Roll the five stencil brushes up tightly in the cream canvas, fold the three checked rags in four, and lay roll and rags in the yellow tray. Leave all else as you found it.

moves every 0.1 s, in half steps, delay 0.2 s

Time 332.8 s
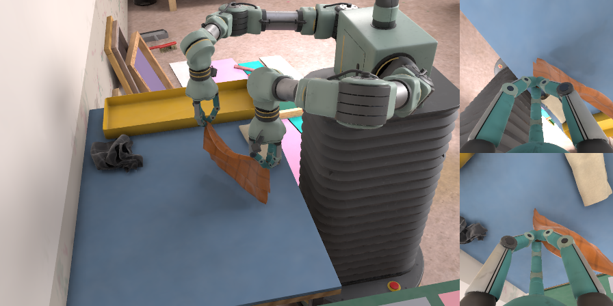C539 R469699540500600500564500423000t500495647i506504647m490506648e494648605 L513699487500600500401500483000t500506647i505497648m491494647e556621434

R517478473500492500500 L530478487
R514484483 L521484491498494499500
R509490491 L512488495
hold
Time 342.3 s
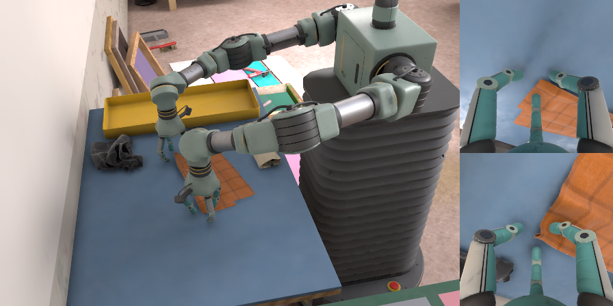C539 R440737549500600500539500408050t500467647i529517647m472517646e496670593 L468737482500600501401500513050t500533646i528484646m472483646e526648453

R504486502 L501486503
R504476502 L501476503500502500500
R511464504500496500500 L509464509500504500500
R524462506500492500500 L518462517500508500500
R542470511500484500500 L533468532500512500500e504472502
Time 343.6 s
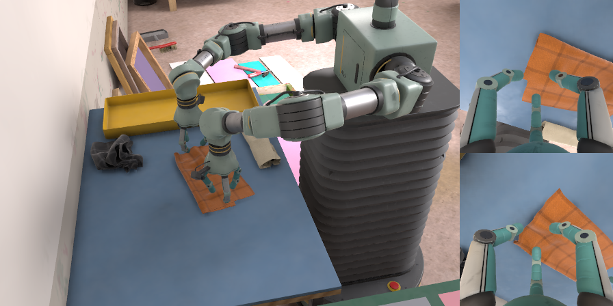C539 R456730553499600500561500421050t500467647i529517647m472517646e494668613 L482730495500600500405500532050t500533646i528484646m472483646e529640452

R565498515500472500500e503508531 L558498552500518500500
R563498514500474500500e504510530 L556498551500520500500
R560504515500476500500e505512528 L554504548500518500500
R546516512500480500500e505516516 L541516538500514500500
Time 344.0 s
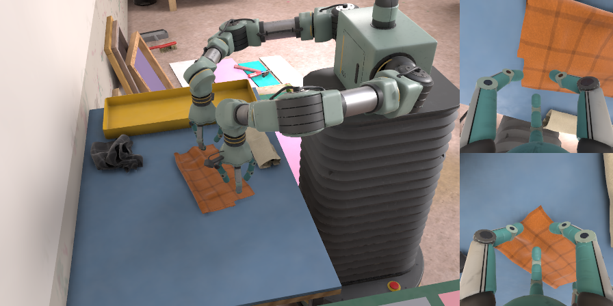C539 R468730556500600500573500432050t500467647i529517647m472517646e495668621 L492730504499600500409499542050t500533646i528484646m472483646e528638453

R530528507 L528528524501510498500
R515532501501494498500 L514532512
R507528499 L507528504
R503516499 L502516501
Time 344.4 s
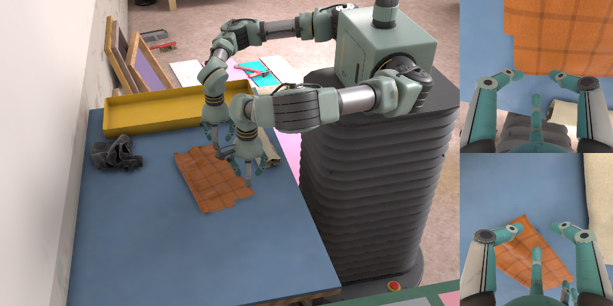C539 R476733558499600500581500442050t500467647i529517647m472517646e496671625 L500732512499600500414500551050t500533646i528484646m472483646e526638456

L503506499
hold
hold
hold
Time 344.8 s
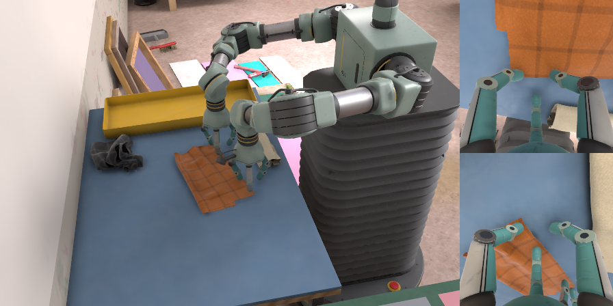C539 R477737558500600500582500443050t500467647i529517647m472517646e496673625 L500737512500600500414500552050t500533646i528484646m472483646e525641457

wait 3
R502502501 L502502501
R502508501 L502508501
hold
hold
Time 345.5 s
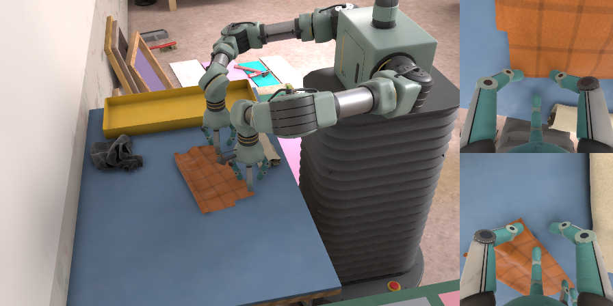C539 R477737558500600500582500442050t500467647i529517647m472517646e496673625 L500737512500600500414500552050t500533646i528484646m472483646e525641457

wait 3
R502500501 L504500502
R502502501 L502504501
L502504501
Rm499500501 L503504499
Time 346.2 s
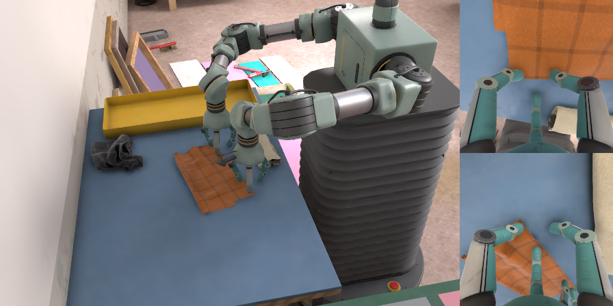C539 R477738558500600500582500442050t500467647i529517647m472517646e496674625 L500738512500600500414500552050t500533646i528484646m472483646e525642457

Li501500501
hold
R502502501500500500500 L502504501
Rm499500501 Lt500500501
hold
R501502498t500505500i495497500m504497500 L502504501t500496500i497502500m503502500
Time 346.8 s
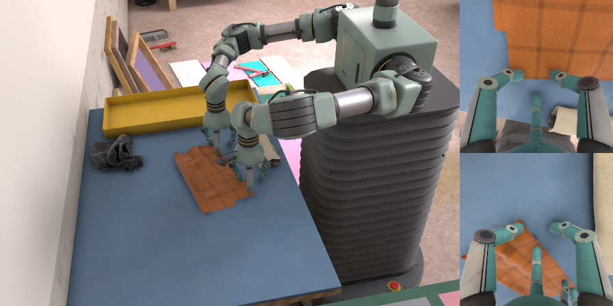C539 R477738558500600500582500443049t500467647i529517647m472517646e496674625 L500738512500600500414500552050t500533646i528484646m472483646e525643457

R502502496 L499504502t500495500
R501502494t500505500m504497500 L498502504t500495500i496502500m503502500
R501502494t500505500i495497500m504498500 L498502504t500495500i497502500m503502500
R501502494t500505500m504498500 L498502504t500495500i497502500m503502500
R501502494t500504500i495498500m503498500 L496504503t500496500i497502500m503502500
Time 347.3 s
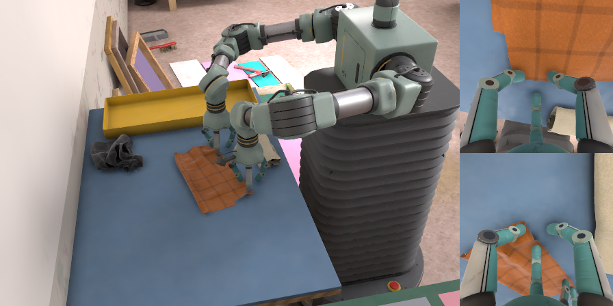C539 R477738557500600500582500443040t500472646i524514647m476514646e496674624 L500738512500600500414500552042t500528646i525485646m474485646e524643457

R501502494t500504500i495498500m503498500 L496504503t500496500m503502500
R502502492t500504500i495498500m503498500 L496502503t500496500i497502500m503502500
R502502492t500504500i496498500m503498500 L496502503t500496501i497502501m503502501
R502504492t500504501i496498500m503498501 L495504504t500496501m503502501
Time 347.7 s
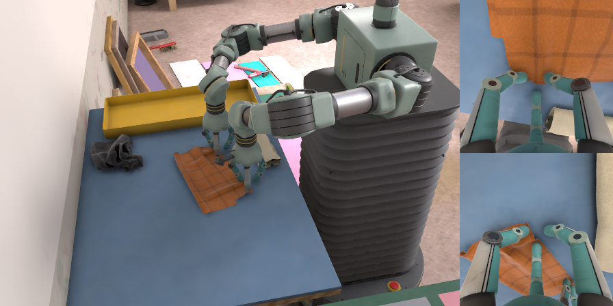C539 R476738556500600500582500442029t500478646i519511647m480512646e496674623 L498738513500600500414499552033t500522646i522487646m478487646e524643458

R502502492t500504501i496498500m503498501 L495504504t500496500i497502500m504502500
R502502492t500504500i496498500m503498500 L496504503t500495500i496503500m505503500
R501504494t500504500i496497500m503498500 L496504503t500495500m505503500
R501504494t500504500i496497500m503498500 L496504503t500496500i497502500m504503500
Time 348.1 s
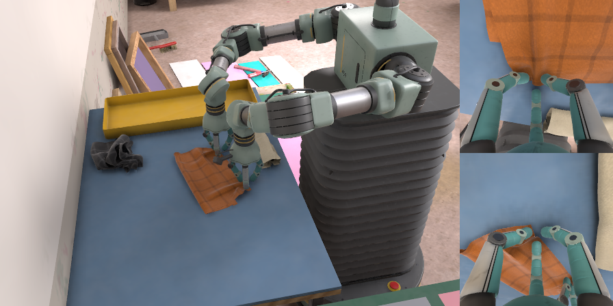C539 R476738554500600500582500442018t500484646i515509647m485509646e496674622 L497738514500600500414500552024t500517646i519489646m481489647e523643459

R501504494t500504501i496498500m503498501 L498504504t500496500i497502500m505503500
R502502492t500504501i496498500m503498501 L496504503t500496500i497502500m504503500
R502502492t500504500i496498500m503498500 L495502504t500496501i497502501m504503500
R502504492t500504500i496498500m504497500 L495504504t500496500i497503500m504503500
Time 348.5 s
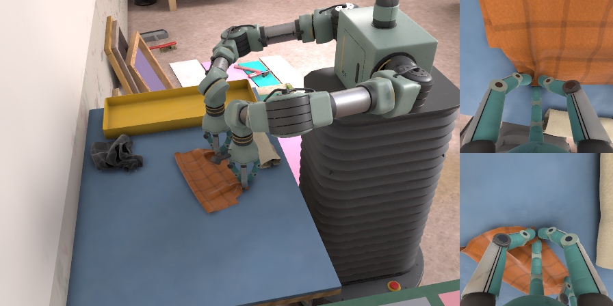C539 R476738553500600500582500442007t500490646i510505647m489507646e495674620 L496738515500600500414500552013t500511646i515491646m487492647e523643460

Rt500505500i495497500m504497500 Lt500496500i497503500m505503500
Rt500499500i495497500 L499504502t500495500i496503500
R503504499t500500499i494497499m500499499 L500502500m505504499
Rt500505498i494497497m504497498 Lt500498500i495503500m501502499
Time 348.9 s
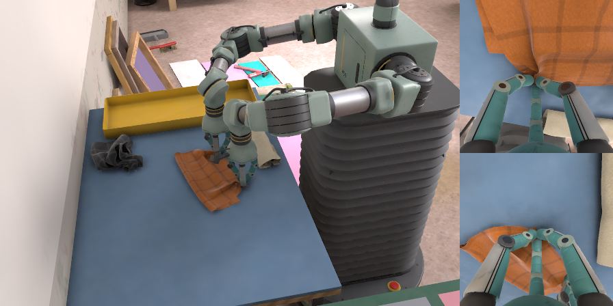C539 R476738552500600500582500442001t500493647i507504648m491506647e495674619 L495738515500600500414500552004t500507647i511493646m491494647e522643461

Rt500512495i488494492m512493493 Lt500500499i494504499
Rt500517492i483490487m519489488 Lt500497499i497502499m503503498
Rt500517490i480488485m520487486 Lt500491496i491506495m511507494
Lt500485492i485509490m518511489
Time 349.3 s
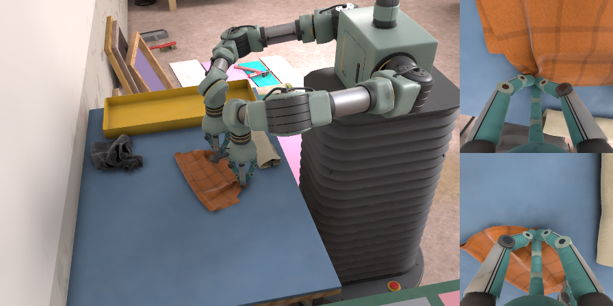C539 R476738551500600500582500442000t500493647i505503648m492506647e495674619 L495738515500600500414500552003t500506648i509494648m491494648e522643461

R504504502t500517490 Lt500482489i480512485m523514484
Rm520489487 Li481512486
R503502504i484486486m521489486
R501498503 L503500499m522514485
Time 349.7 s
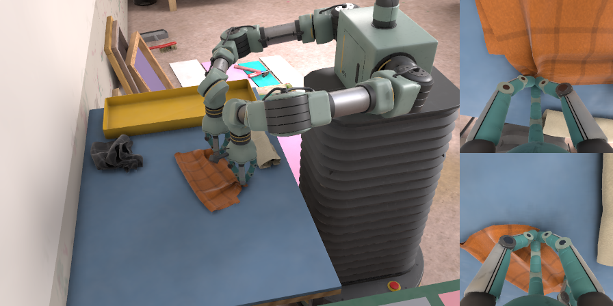C539 R476738551500600500582500443000t500494647i501505646m491504647e495674618 L495738515500600500414500552001t500505647i508494647m492494648e522643461

R497494501 L501494498
R496486500 L497488496
R493478496 L494480494
R494470494 L491472495
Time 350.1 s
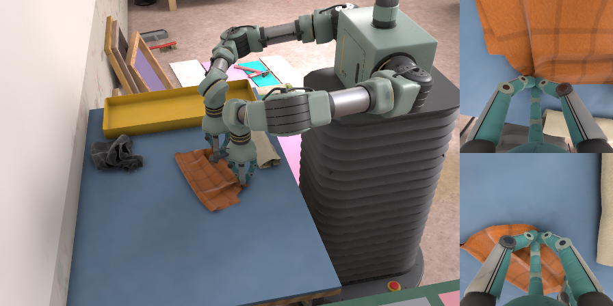C539 R476738551500600500582500443000t500495647i500505645m490503647e495674619 L495738515500600500414500552000t500505647i507494646m492494648e522643461

R492468493 L491468495
R491466495 L491468495
R491468495 L491468495
R491472495 L491472495
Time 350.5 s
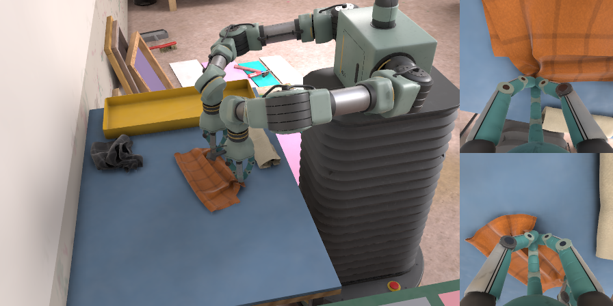C539 R474734550500600500582500442000t500496646i498507645m491498646e495671618 L493734514500600500414500552000t500505647i507494646m492494648e523641460

R493476496 L493476496
R495482497 L495480497
R496484498 L496484498
Rt500508495i495489494m514500493
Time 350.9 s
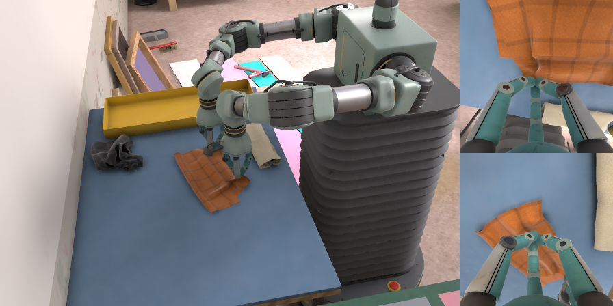C539 R472729549500600500582500442000t500496646i498507645m490498646e494668616 L491729513500600500414500552000t500505647i507494646m492494648e524638460

Rt500502499i502494500m506505499
Rt500502498
Rt500502498i501494499m506504498
hold
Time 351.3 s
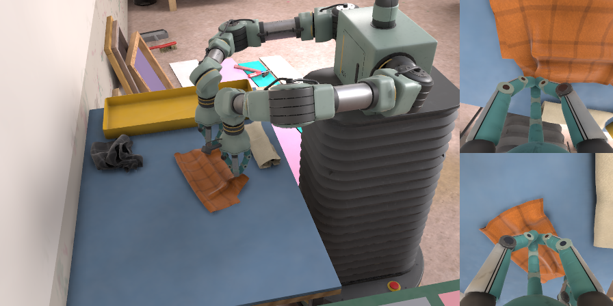C539 R472727549500600500582500443000t500495646i499507645m489499646e494666616 L490727513500600500414500552000t500505647i507494646m492494648e525637460

Rt500502498i499497498m505502498
R505500503t500496500i505501500m500504500
R506500506t500484501i516507502m490510501
R510504508500502500500t500480501i522511502m484513501
R510504510500504500500t500481500i520508501m486512500
R515508510500504500500m492507500
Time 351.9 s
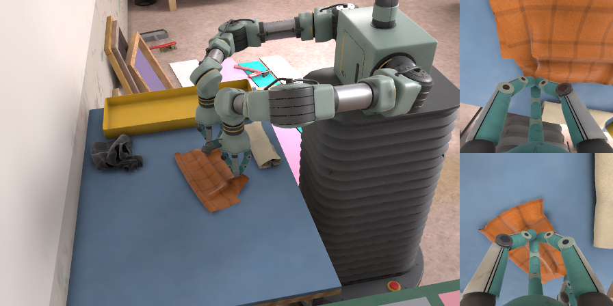C539 R472728549500600500582500443007t500488646i505508646m487504646e494667616 L490727513500600500414500552000t500505647i507494646m492494648e525637460

R516508513500504500500t500496500i506500500
R516510513500504500500m500501500
R516510513500504500500
R516510513499504502500
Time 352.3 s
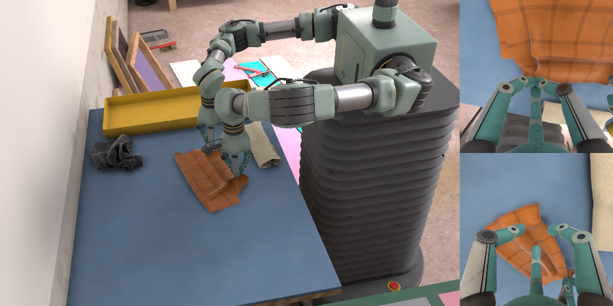C539 R474729551500600500581500441043t500470647i524516647m474515647e494668618 L490727513500600500414500552000t500505647i507494646m492494648e525637460

R514510512499504502500t500501500i500499500m501499500
R511512508500504500500
R508516507
R507520504
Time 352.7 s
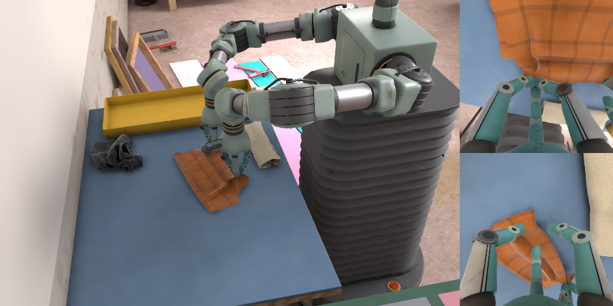C539 R476731553499600500579500439043t500471647i525515647m474515647e495670621 L490727513500600500414500552000t500505647i507494646m492494648e525637460

R505520503
R504516502
R502514501
R502510501
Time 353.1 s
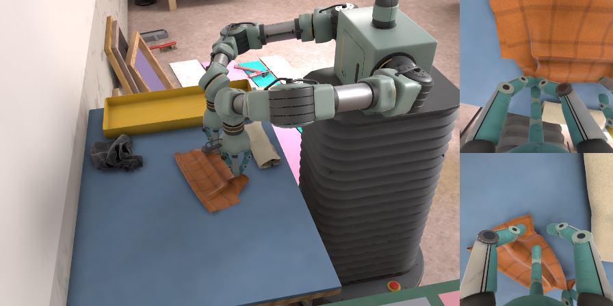C539 R477735554500600500578500438042t500471647i525514647m475514647e495673622 L490727513500600500414500552000t500505647i507494646m492494648e525637460

R503508499
hold
hold
hold
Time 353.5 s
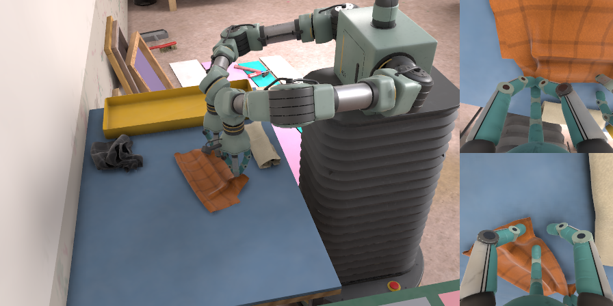C539 R477737554500600500578500438042t500471647i525514647m475514647e496674622 L490727513500600500414500552000t500505647i507494646m492494648e525637460

R502498501
R502500501
R502502501
R502504501
R502504501
hold
R502506501
hold
